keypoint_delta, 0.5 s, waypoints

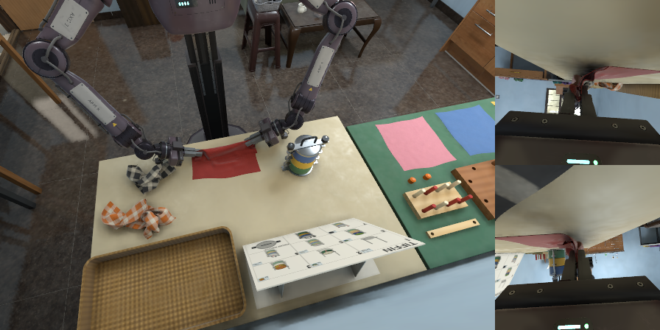R -195 808 533, 87 44 22, -24 0 97, 3. L 8 800 583, -88 42 -22, 24 0 -97, 7. Base. Camera 844, 1 86 51, 100 -1 0

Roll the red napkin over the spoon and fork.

R493492504508477507510477499 L502491507492481501494481493 B500500500
